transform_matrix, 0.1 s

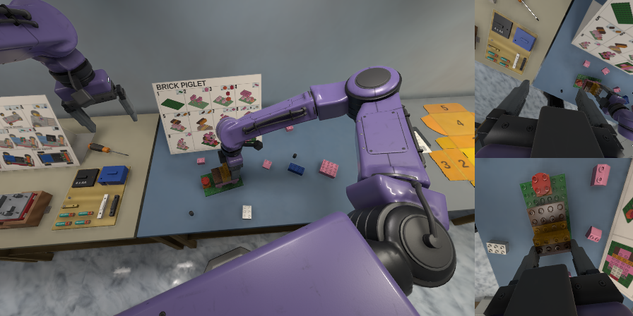R 440 -143 83, 1 0 -100, 100 -8 1, 62. L 557 146 341, 0 0 -100, 0 -100 0, 94. Base. Camera 110 -26 697, 50 -21 -84, -38 -92 0
right matrix: 0.079 0.997 0.007 0.440 0.997 -0.079 -0.002 -0.143 -0.001 0.007 -1.000 0.083; gripper: 0.062
left matrix: 1.000 0.000 0.004 0.557 0.000 -1.000 0.000 0.146 0.004 0.000 -1.000 0.341; gripper: 0.094
base: 0.000 0.000 0.000

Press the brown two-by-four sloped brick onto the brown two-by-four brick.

right matrix: 0.080 0.997 0.002 0.439 0.997 -0.080 -0.002 -0.143 -0.002 0.002 -1.000 0.069; gripper: 0.052
left matrix: 1.000 0.000 0.000 0.560 0.000 -1.000 0.000 0.145 0.000 0.000 -1.000 0.339
